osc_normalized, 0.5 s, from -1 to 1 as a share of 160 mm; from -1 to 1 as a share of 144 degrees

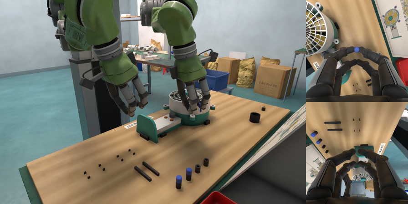R 466 -204 153, 0 35 -94, -100 0 0, 4, tips 18 -10 147, 18 10 147, -18 10 146, -18 -10 147. L 549 -44 133, 11 23 -97, 91 -42 0, 7, tips 18 10 146, 18 -12 146, -18 -5 145, -18 5 145. Base. Camera 853 -475 351, -70 61 -37, 67 75 -2

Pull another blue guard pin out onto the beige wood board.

[0.000, 0.000, 0.000, 0.000, 0.000, 0.000, 0.94, 0.000, 0.000, 0.000, 0.000, 0.000, 0.000, 0.000, 0.000, 0.000, 0.000, 0.000, 0.000, 0.069, -0.275, -0.031, 0.000, 0.000, -0.348, 1.00, 0.000, 0.000, 0.000, 0.000, 0.000, 0.000, 0.000, 0.000, 0.000, 0.000, 0.000, 0.000, 0.000, 0.000, 0.000]
